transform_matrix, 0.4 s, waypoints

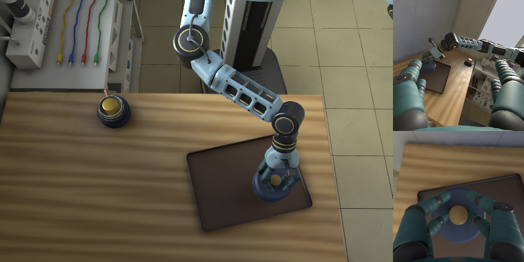R 680 -152 137, 56 -7 -83, -13 -99 0, 24, tips 19 -20 131, 19 20 131, -19 22 131, -19 -22 132. L 483 193 348, 10 -99 -7, -93 -12 34, 112, tips 19 66 131, 19 -66 131, -19 -66 131, -19 66 131. Base. Camera 810 -411 1030, -34 6 -94, 17 99 1
right matrix: 0.820 -0.125 0.559 0.680 -0.102 -0.992 -0.072 -0.152 0.564 0.002 -0.826 0.137; gripper: 0.024; thumb: 0.019 -0.020 0.131; index: 0.019 0.020 0.131; middle: -0.019 0.022 0.131; ring: -0.019 -0.022 0.132
left matrix: 0.349 -0.932 0.103 0.483 -0.028 -0.121 -0.992 0.193 0.937 0.343 -0.068 0.348; gripper: 0.112; thumb: 0.019 0.066 0.131; index: 0.019 -0.066 0.131; middle: -0.019 -0.066 0.131; ring: -0.019 0.066 0.131
base: 0.000 0.000 0.000

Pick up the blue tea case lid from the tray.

right matrix: 0.798 -0.276 0.535 0.607 -0.227 -0.961 -0.158 -0.253 0.558 0.005 -0.830 0.152; gripper: 0.025; middle: -0.019 0.020 0.131; ring: -0.019 -0.020 0.131
left matrix: 0.349 -0.931 0.104 0.483 -0.029 -0.121 -0.992 0.192 0.937 0.343 -0.070 0.349
